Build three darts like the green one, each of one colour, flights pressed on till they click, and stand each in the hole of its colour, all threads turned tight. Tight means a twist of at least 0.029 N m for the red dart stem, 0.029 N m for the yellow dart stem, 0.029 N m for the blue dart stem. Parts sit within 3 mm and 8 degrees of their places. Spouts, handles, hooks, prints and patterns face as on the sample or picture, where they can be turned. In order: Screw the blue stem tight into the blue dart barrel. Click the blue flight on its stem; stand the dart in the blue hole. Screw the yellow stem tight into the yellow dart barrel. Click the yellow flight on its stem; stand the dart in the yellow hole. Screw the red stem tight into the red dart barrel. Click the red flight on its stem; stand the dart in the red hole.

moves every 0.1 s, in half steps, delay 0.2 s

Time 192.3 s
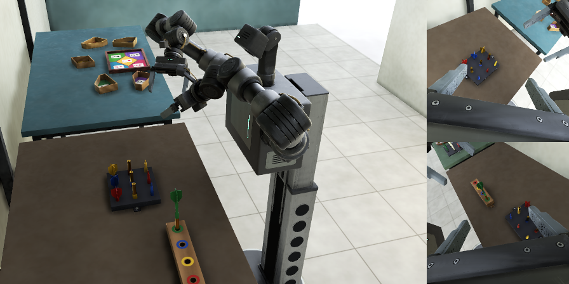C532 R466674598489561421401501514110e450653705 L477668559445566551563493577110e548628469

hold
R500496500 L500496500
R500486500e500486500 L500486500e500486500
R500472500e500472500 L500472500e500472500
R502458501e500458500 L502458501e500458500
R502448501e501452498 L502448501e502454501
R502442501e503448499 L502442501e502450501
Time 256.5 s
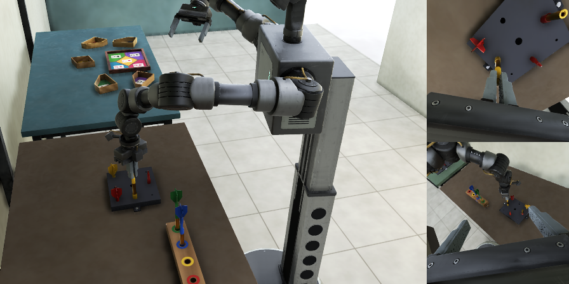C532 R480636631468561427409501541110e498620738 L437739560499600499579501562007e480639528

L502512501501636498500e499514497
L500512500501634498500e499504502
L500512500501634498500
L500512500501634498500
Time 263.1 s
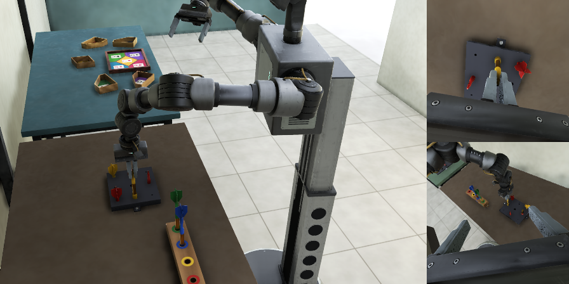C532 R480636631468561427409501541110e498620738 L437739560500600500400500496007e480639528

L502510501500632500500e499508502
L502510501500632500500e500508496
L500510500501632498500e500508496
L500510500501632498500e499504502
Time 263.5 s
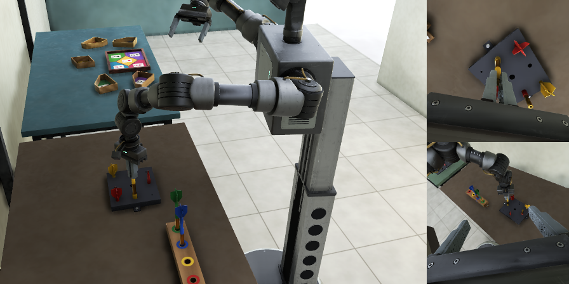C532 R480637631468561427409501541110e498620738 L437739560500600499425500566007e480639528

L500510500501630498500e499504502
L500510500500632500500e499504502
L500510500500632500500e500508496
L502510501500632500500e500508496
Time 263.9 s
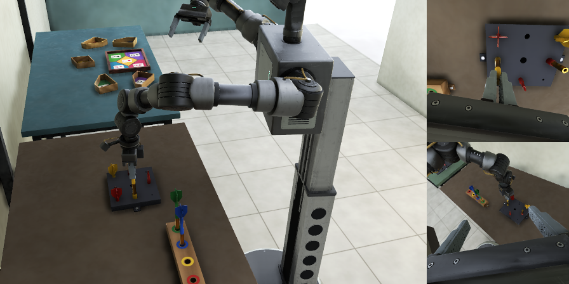C532 R480636631468561427409501541110e498620738 L437739560500600500514501599007e480639528

L500510500501632498500e500508496
L501510498501632498500e499506502
L501510498501632498500e499506502
L502510501501632498500e499504502
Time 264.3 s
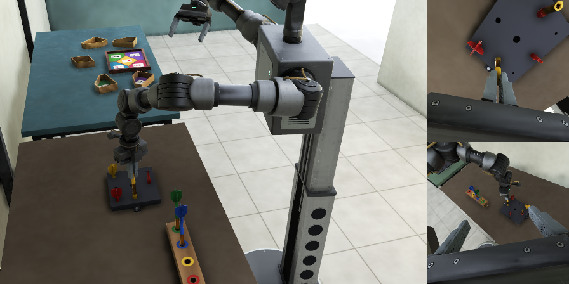C532 R480637631468561427409501541110e498620738 L437739560500600500585500553007e480640528

L500510500501632498500e499504502
R498500499 L500510500500634500500e499496506
L500510500500628500500e500488509
L500510500500612500500
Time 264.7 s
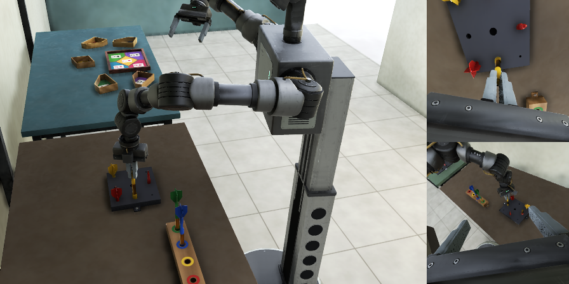C532 R480636631468561427409501541110e498620738 L437739560500600500595500468007e480639528

L500510500501592498500
L500512500501578498500e501476522
L500510500501562498500e502468529
L500510500500534500500e501480522
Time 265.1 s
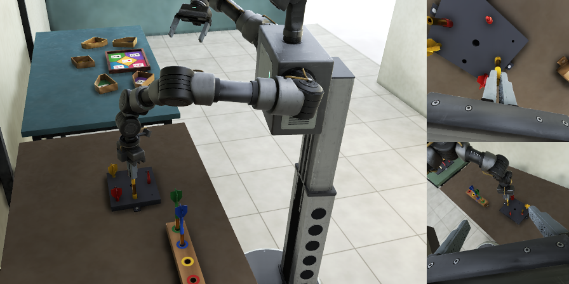C532 R480636631468561427409501541110e498620738 L437739560500600500555500417007e481634531

Le500494509
hold
hold
L501506498501500498512
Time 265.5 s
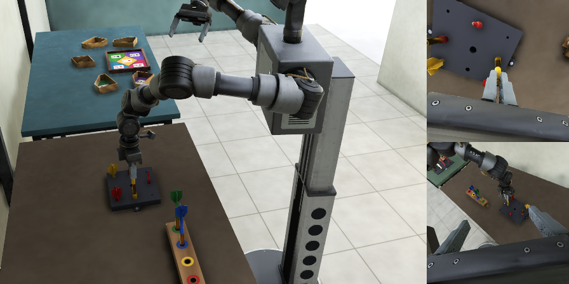C532 R480636631468561427409501541110e498620738 L437739560500600500543500410007e481631534

L500502500501492498500
L500500500500454500500
L500500500500408500500
L502500501500380500500e498540466
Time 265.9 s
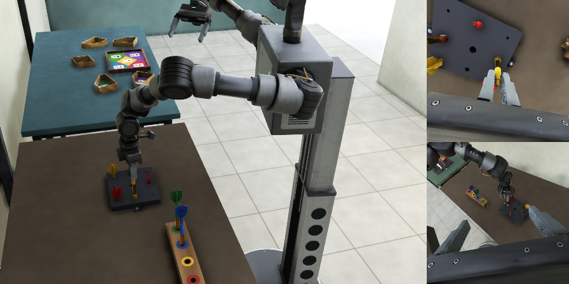C532 R480637631468561427409501541110e498620738 L437740560501600500546500411019e481631534

L500500500500374500500e498554462
L501500498500374500500
L501500498500374500500
L500500500499372502500
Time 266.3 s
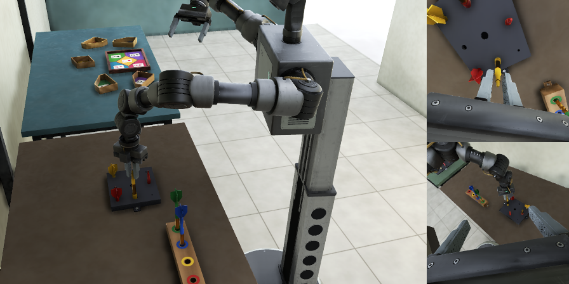C532 R480636631468561427409501541110e498620738 L437739561500600500595500469019e480638529

L500500500499372502500
L500500500500374500500
L501500498500374500500
L500500500500376500500e499510497
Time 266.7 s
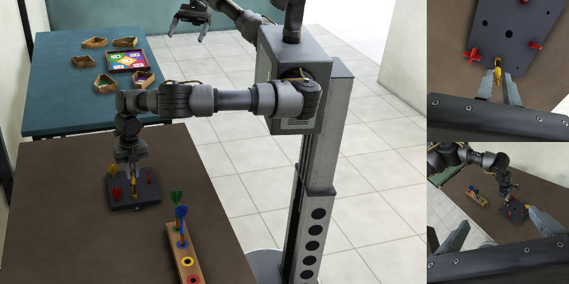C532 R480637631468561427409501541110e498620738 L437739560500600500579500561019e481646524

L502500501500374500500e500500500
L500500500500376500500e501496503
Re500502500 L501500503500374500500e499502502
L499498502500374500500e499500502
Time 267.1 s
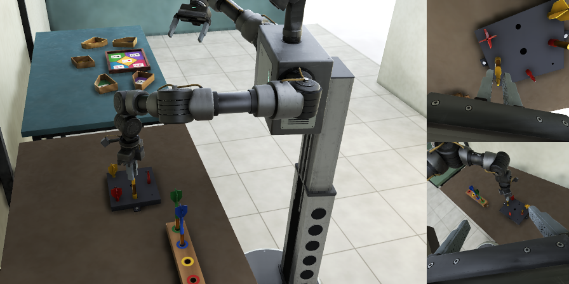C532 R480637631468561427409501541110e498620738 L437739560500600500517500599019e481647524

L500500500500372500500e498500499
L501500498500374500500e502500501
L501500498500372500500e500498500
Re502498501 L500500500500374500500e499500502
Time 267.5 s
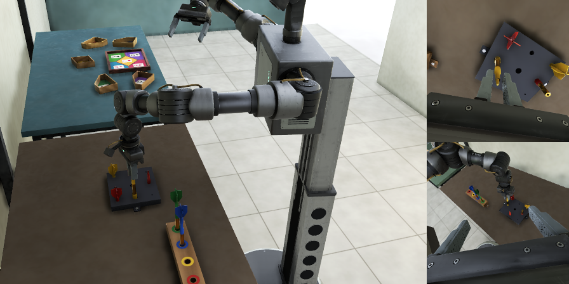C532 R480637631468561427409501541110e498620738 L437739560500600500437500578019e481648524

L500500500500372500500e498500499
L502500501500374500500e500502500
L500498500500374500500e498498499
L500500500500374500500e499498502
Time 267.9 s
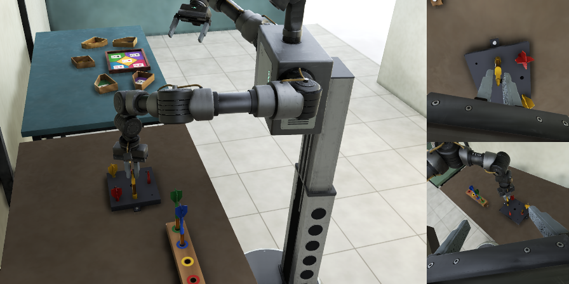C532 R480637631468561427409501541110e498620738 L437739560500600500400500503019e481648524

L500502500501374498500e499504502
L500500500500372500500e498500499
L500500500500374500500e498496499
L501500498500374500500
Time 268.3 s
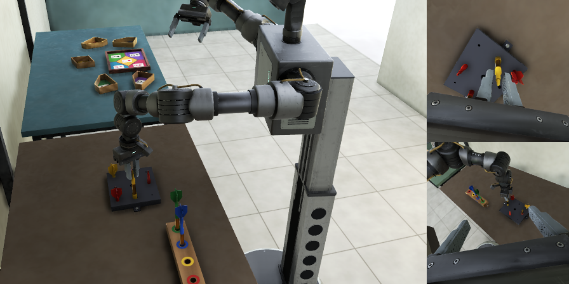C532 R480636631468561427409501541110e498620738 L437739561500600500431500427019e480648524

L500498500500374500500e500518496
L501500498500374500500
L502502501500380500500
L500500500500420500500
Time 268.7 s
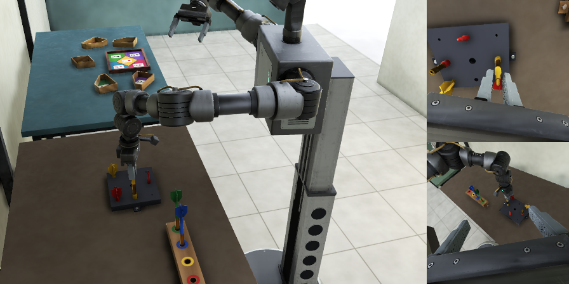C532 R480637631468561427409501541110e498620738 L437739560500600500520500402019e481650523

L501500498500464500500
hold
L502500501
hold
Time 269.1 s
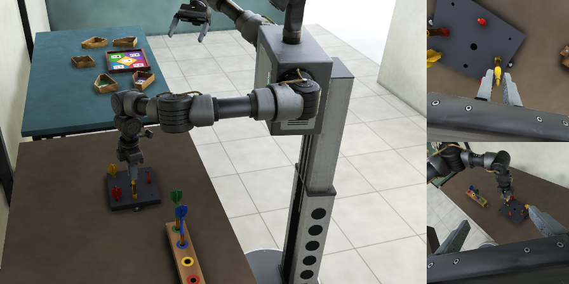C532 R480637631468561427409501541110e498620738 L437739560500600500553500415019e481653523

L500500500500500500481
hold
hold
hold
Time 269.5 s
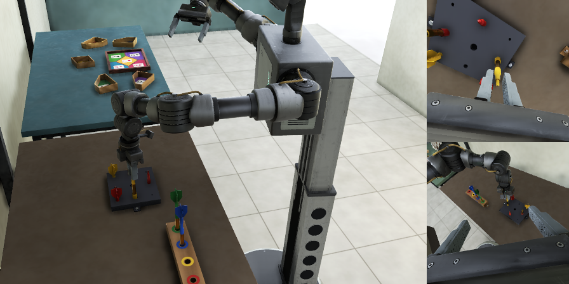C532 R480637631468561427409501541110e498620738 L437739560500600500553500415015e481653523

hold
hold
L499502502500512500500
L499508502500536500500e497488505
Re498500499 L500510500500568500500e497480505
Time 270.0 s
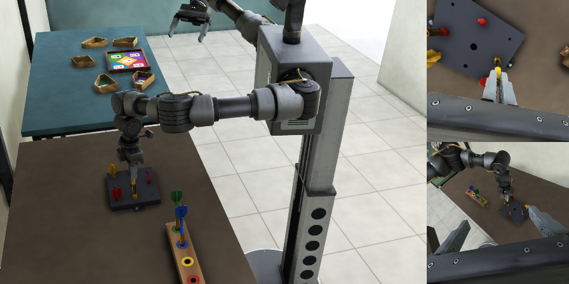C532 R480637631468561427409501541110e498620738 L437739560500600500551500414007e481653523

L502510501500600500500e497478505
L500510500501622498500e497476507
L500510500501630498500
L500510500501630498500
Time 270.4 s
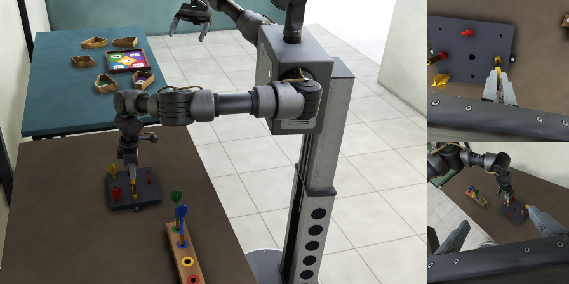C532 R480636631468561427409501541110e498620738 L437739560500600500494500400007e480648525

L502510501500630500500
L502510501500630500500
L502510501501632498500
L500510500501632498500
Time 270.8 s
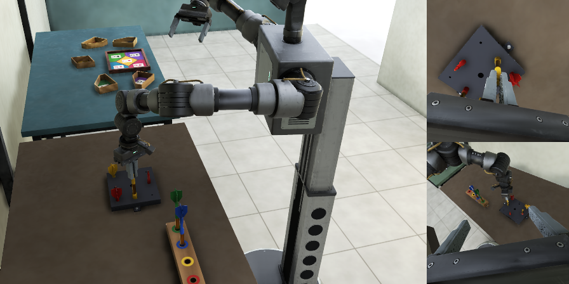C532 R480637631468561427409501541110e498620738 L437740560499600499419499441007e480643526

L502510501501632498500e499488511
L502510501501630498500e500498500
L502510501501632498500e499504502
L502510501501632498500e499510497
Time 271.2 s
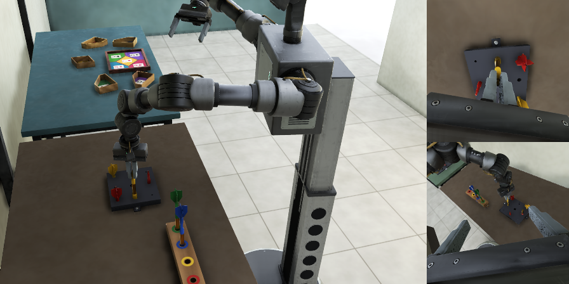C532 R480637631468561427409501541110e498620738 L437740560500600500403500525007e480640528

L502510501501634498500e499512497
L502510501500632500500e500508496
L502510501501630498500e500500500
L503510499501634498500e500500500
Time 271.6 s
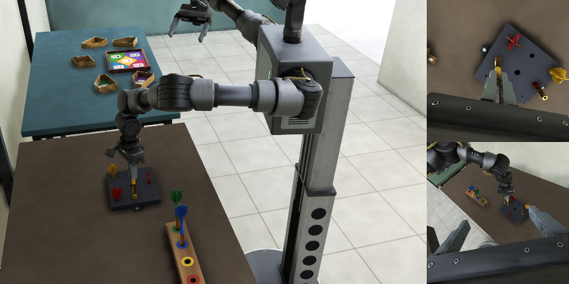C532 R480636631468561427409501541110e498620738 L437740560500600500448500586007e480640528

L501510498501632498500e499506502
L501510498501634498500e500508496
L500510500500632500500e499506502
L502512501500630500500e499506502
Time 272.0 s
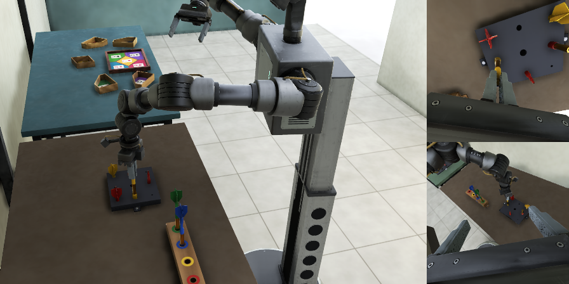C532 R480637631468561427409501541110e498620738 L437740560500600500534500594007e480640528

L502512501500630500500e499506502
L500514500501632498500e499512497
L501514498501632498500e499512497
L501516498501632498500e499510497
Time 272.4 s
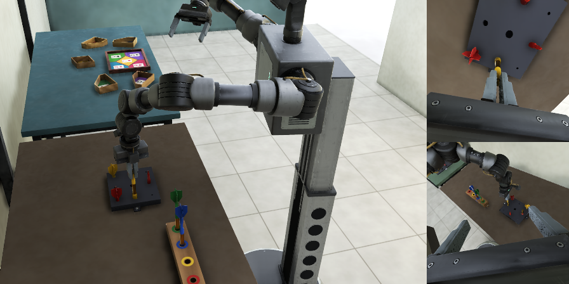C532 R480636631468561427409501541110e498620738 L437740561499600500597501523007e480640528

L500516500500632500500
L500518500500620500500
L500518500500600500500
L500520500501584498500
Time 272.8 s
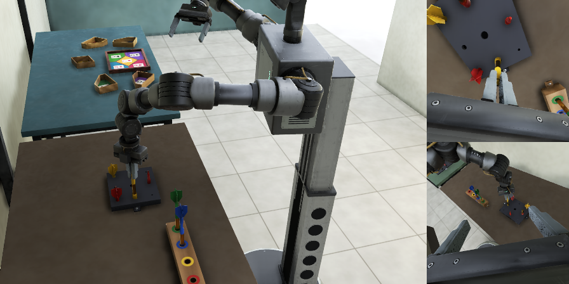C532 R481636631468561427409501541110e498620738 L437740560499600500586500449007e480639528

L500520500501572498500e500474533
L500520500501548498500e500476533
hold
hold
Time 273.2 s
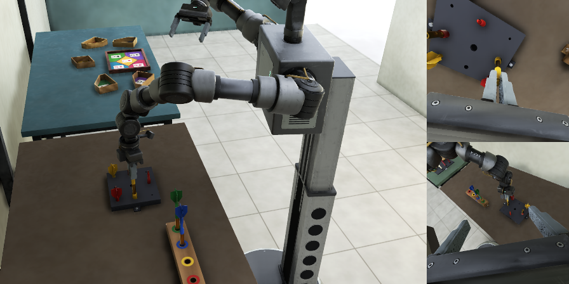C532 R481636631468561427409501541110e498620738 L437740560500600500546500411007e480634532

hold
hold
L500510500500500500512
L502502501500492500500
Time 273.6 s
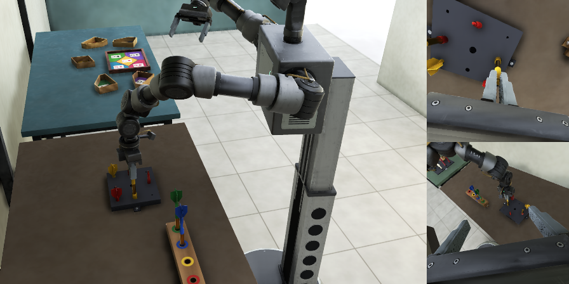C532 R481636631468561427409501541110e498620738 L437740560500600500542500409007e481631534

L500500500501452498500
L500498500503406499500e498528471
L501498498500378500500
L503498499499372502500e498554462
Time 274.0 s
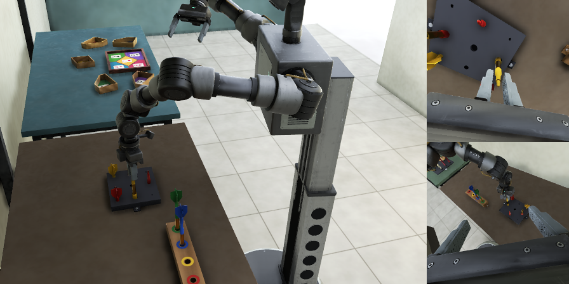C532 R480637631468561427409501541110e498620738 L437740561500600500566500425019e481633532

L501500498500374500500
L501502498500372500500
L498502499500374500500
L501500503500372500500e501520494
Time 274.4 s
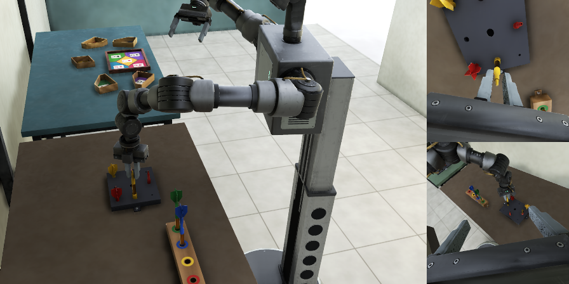C532 R480636631468561427409501541110e498620738 L437740560500600500600500491019e480641527

L500500500500374500500
L500498500500372500500
L503502499500374500500e501518494
L500500500500374500500e501510498
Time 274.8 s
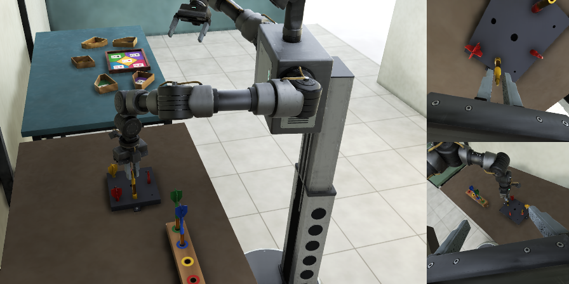C532 R480636631468561427409501541110e498619738 L437740560500600500564500577019e480647524

L500500500500372500500e498500504
Re500498500 L499498502500374500500e499500502
L502500501500372500500e497498501
Re501508498 L502504501500380500500
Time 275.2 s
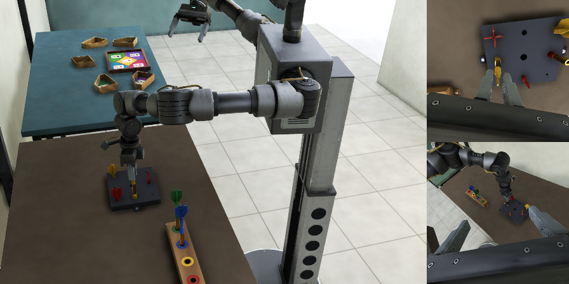C532 R480636631468561427409501541110e498619738 L437739560500600500494500600019e481648524

L498496499500420500500e498498499
L503506499501466498500
L498496499500494500500
hold
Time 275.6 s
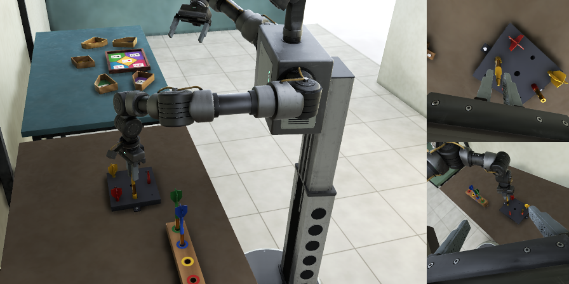C532 R480637631468561427409501541110e498620738 L437740560500600500433500574019e481648524

hold
L500500500500500500481
hold
hold
hold
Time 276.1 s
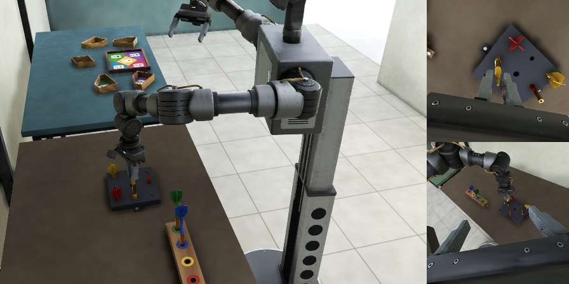C532 R480637631468561427409501541110e498620738 L437740560500600500433500574019e480648524

hold
hold
L502502501500512500500
L502508501500536500500
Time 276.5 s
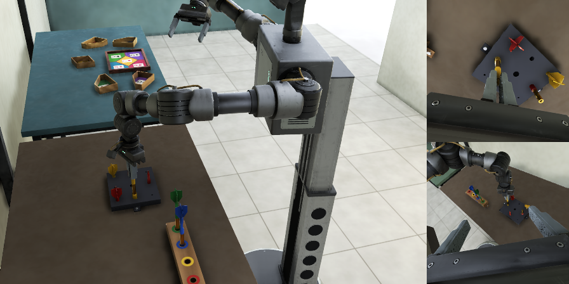C532 R480637631468561427409501541110e498620738 L437740560500600500433500574007e480648524

L502510501500566500500
L500510500500594500500
L500510500500612500500
L500510500501620498500
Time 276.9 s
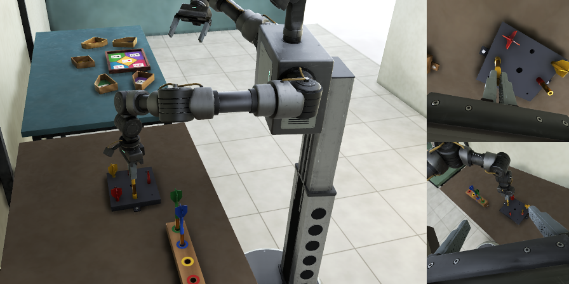C532 R480636631468561427409501541110e498620738 L437740561499600500465500594007e480646525

L500510500501620498500
L500510500500620500500
L500510500500620500500
L500510500500622500500e500492504
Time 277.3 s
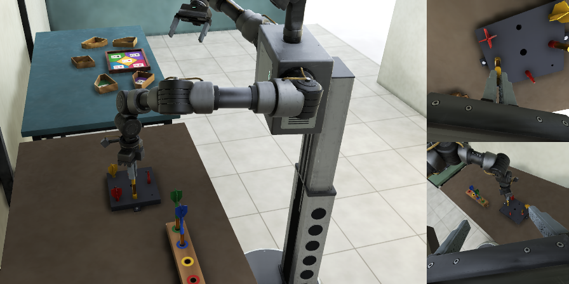C532 R480637631468561427409501541110e498620738 L437740560500600500543500590007e480641527

L500512500501622498500e499506502
L500512500501622498500e500510496
L500514500501622498500e499506502
L502514501500622500500e499504502
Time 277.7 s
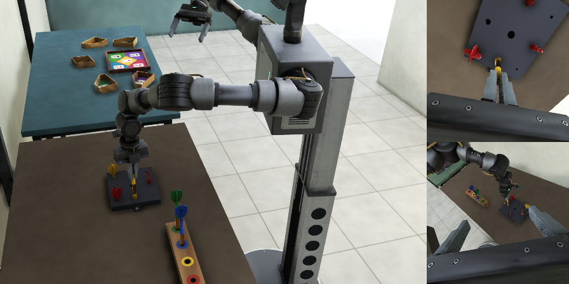C532 R480636631468561427409501541110e498620738 L437740560500600500591500541007e480640528

L502516501501620498500
L502518501501622498500
L502518501501622498500
L502520501501620498500
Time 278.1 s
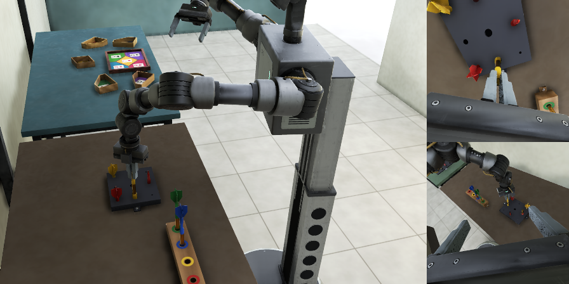C532 R481636631468561427409501541110e498620738 L437740560499600500593500463007e480639528

L502520501501598498500e500474533
L502520501501558498500
L502520501501522498500
hold
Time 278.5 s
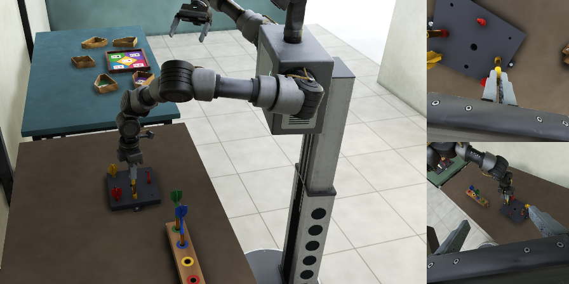C532 R481636631468561427409501541110e498620738 L437740560499600500545500410007e481632534

L502520501
L502520501501502498540
L502512501501502498540
L502502501501500498540
